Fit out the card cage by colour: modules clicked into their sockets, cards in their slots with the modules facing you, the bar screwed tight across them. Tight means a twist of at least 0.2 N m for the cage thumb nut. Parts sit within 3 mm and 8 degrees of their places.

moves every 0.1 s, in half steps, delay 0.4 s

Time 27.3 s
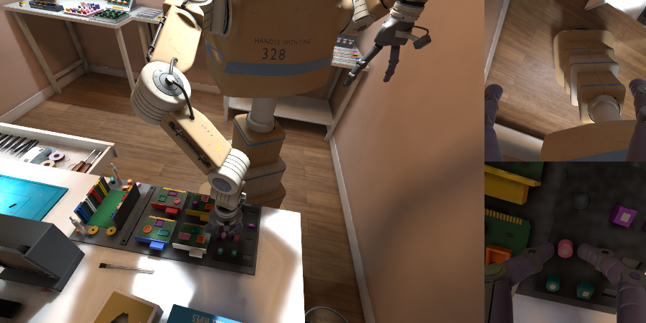C546 R503663325500600501599500511022t500481646i500519646e467557344 L596561394500600500407500463126t500575646i500426647e636483432

R499480504t500501500i500499500
R493470507t500505497i500490496
R473466521t500511495i500481492
R452466536t500515493i500477489
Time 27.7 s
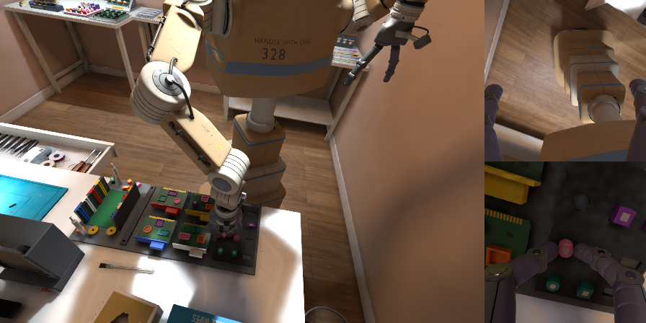C546 R503663325500600501599500511014t500485646i500516647e467557344 L596561394500600500407500463126t500575646i500426647e636483432

R432468547
R422470554t500515494e419474518
R419476557
R416482560i500478490
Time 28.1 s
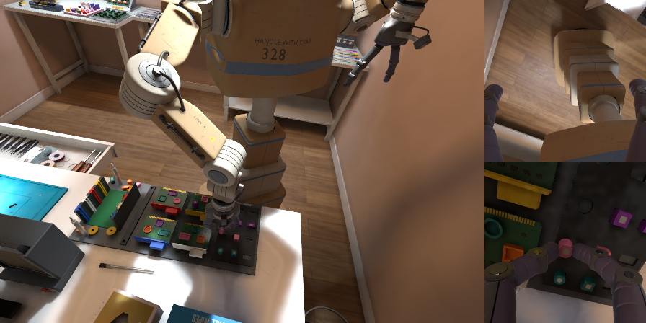C546 R500658327500600500599500511011t500487645i500514646e463554344 L596561393500600500407500463126t500575646i500426647e636483432

R415490559
R417496559
R425502554
R435508548
